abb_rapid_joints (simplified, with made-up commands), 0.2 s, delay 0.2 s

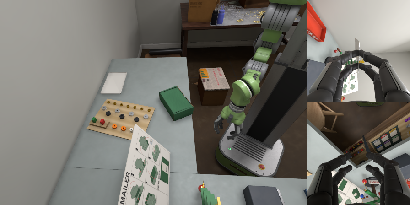R joints -4 -24 72 69 51 -137 -34, 493 -173 154, 17 0 -98, 1 100 0, 35, tips 18 -25 147, 18 25 147, -18 25 147, -18 -25 147. L joints 12 -14 8 107 89 -29 108, 602 199 242, 97 -22 10, -11 0 99, 0, tips 19 6 146, 18 -5 145, -18 -5 145, -18 6 145. Torso joints 706. Base. Camera 1007 -117 852, -49 -48 -73, -63 77 -8
T_ROB_R: MoveAbsJ [-4.0,-23.8,72.1,69.2,51.0,-137.2,-34.0], v10, fine, tool0;
T_ROB_R: g_MoveTo 34.6;
T_ROB_R: Set_thumb [18.1,-25.2,146.6];
T_ROB_R: Set_index [18.4,25.4,146.7];
T_ROB_R: Set_middle [-18.4,25.4,146.8];
T_ROB_R: Set_ring [-18.4,-25.5,146.8];
T_ROB_L: MoveAbsJ [11.7,-13.9,7.5,106.7,89.1,-28.8,107.6], v10, fine, tool0;
T_ROB_L: g_MoveTo 0.0;
T_ROB_L: Set_thumb [18.8,5.5,145.8];
T_ROB_L: Set_index [18.4,-5.1,145.3];
T_ROB_L: Set_middle [-18.4,-5.0,145.0];
T_ROB_L: Set_ring [-18.4,5.8,145.4];
Set_torso [705.9];
Set_base [0.0,0.0,0.0];

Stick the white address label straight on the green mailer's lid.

T_ROB_R: g_MoveTo 34.4;
T_ROB_R: Set_thumb [18.1,-25.4,146.7];
T_ROB_R: Set_index [18.4,25.1,146.8];
T_ROB_R: Set_middle [-18.4,25.1,146.9];
T_ROB_R: Set_ring [-18.4,-25.5,147.2];
T_ROB_L: MoveAbsJ [-12.7,-30.8,23.4,100.7,81.2,24.4,86.2], v500, fine, tool0;
T_ROB_L: Set_thumb [18.7,-9.7,137.7];
T_ROB_L: Set_index [18.4,16.1,133.0];
T_ROB_L: Set_middle [-18.4,14.6,134.2];
T_ROB_L: Set_ring [-18.4,-15.6,133.6];
